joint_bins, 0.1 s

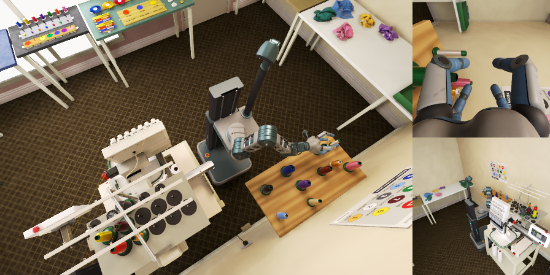R joints 26 -78 13 128 -29 -45 22, 437 435 168, 29 96 -4, 68 -18 71, 72, tips 0 -46 158, 45 0 157, 0 45 157, -45 0 157. Torso joints 592. Base. Camera 480 -475 1338, -33 18 -93, 45 89 1

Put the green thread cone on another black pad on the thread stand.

128 128 128 128 128 128 128 115 128 128 128 128 128 128 128 128 128 128 128 128 128 128 128 128
